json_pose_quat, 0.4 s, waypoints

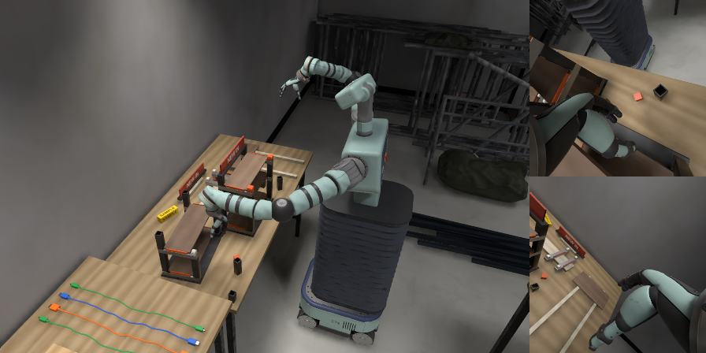R 468 -309 470, -1 0 -100, 100 0 -1, 81, tips 13 -10 103, 18 89 104, 3 90 105. L 532 485 175, 16 42 -90, 31 84 44, 44, tips 12 -11 104, 18 -67 105, 3 -68 105. Base. Camera -44 1536 1336, 27 -76 -59, -94 -34 1
{"right": {"position": [0.468, -0.309, 0.470], "rotation": [0.002, -0.707, -0.708, 0.001], "gripper": 0.081, "thumb": [0.013, -0.010, 0.103], "index": [0.018, 0.089, 0.104], "middle": [0.003, 0.090, 0.105]}, "left": {"position": [0.532, 0.485, 0.175], "rotation": [0.041, 0.169, 0.959, 0.224], "gripper": 0.044, "thumb": [0.012, -0.011, 0.104], "index": [0.018, -0.067, 0.105], "middle": [0.003, -0.068, 0.105]}, "base": [0.000, 0.000, 0.000]}

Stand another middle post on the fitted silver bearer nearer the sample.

{"right": {"position": [0.467, -0.308, 0.470]}, "left": {"position": [0.500, 0.492, 0.155], "rotation": [-0.010, -0.076, 0.985, 0.152]}}
